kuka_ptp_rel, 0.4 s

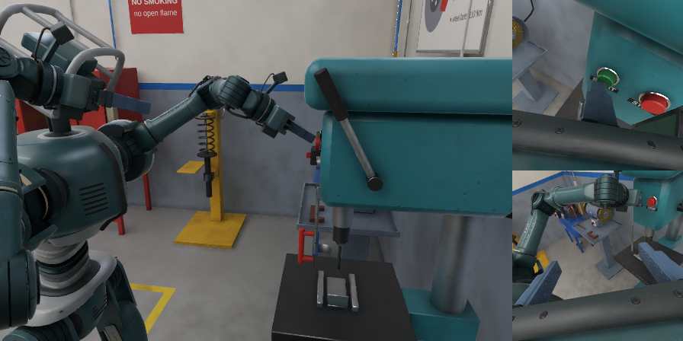R joints 92 45 -11 133 -73 87 41, 261 -111 1444, 48 81 -32, 86 -51 -1, 110. L joints 123 26 -99 94 -118 90 85, 590 136 1337, 80 29 -53, 34 -94 1, 0. Torso joints 483. Camera 619 -720 1535, -17 93 -32, 98 18 -1

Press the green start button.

R: PTP_REL {A1 -0.50, A2 0.01, A3 -0.04, A4 -0.21, A5 -0.21, A6 -0.06, A7 -0.48}
L: PTP_REL {A1 -0.69, A2 -0.94, A3 -0.46, A4 -2.89, A5 -0.34, A6 -1.47, A7 -1.37}
L: GRIP(0.2)
